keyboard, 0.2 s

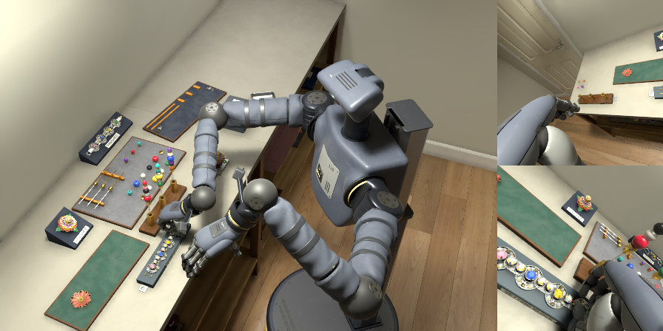R -229 1390 1137, -3 100 1, -93 -3 37, 5, tips 18 32 106, 18 61 108, 7 44 70, -10 42 61, -22 40 55. L -73 1046 782, 0 100 0, 96 0 28, 96, tips 15 12 123, 21 -106 124, 4 -106 125, -13 -107 122, -28 -104 102. Base. Camera 1420, 1 69 72, 100 -1 0

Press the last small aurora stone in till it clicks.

R> r3 ring 0 -3 3 little 0 0 2
